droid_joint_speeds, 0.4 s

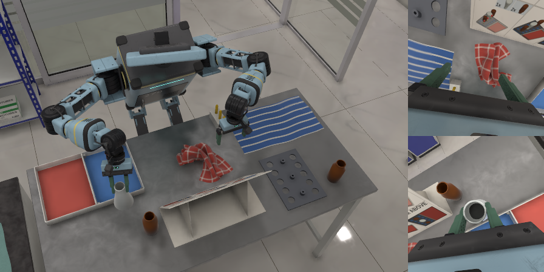R joints 139 56 -91 97 77 -86 57, 618 -360 1034, 48 -13 -87, -28 -96 -1, 41. L joints 147 25 -100 78 113 -96 52, 566 146 1052, 0 0 -100, 0 -100 0, 110. Torso joints 350. Base. Camera 1432 -422 2361, -55 28 -79, 41 91 4

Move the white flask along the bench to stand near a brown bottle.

[-0.16, -0.10, -0.06, -0.80, 0.03, 0.36, -0.64, 0.72, 0.01, 0.00, 0.00, -0.01, 0.00, -0.01, 0.00, 0.00, -0.005, 0.000, 0.000, 0.000]
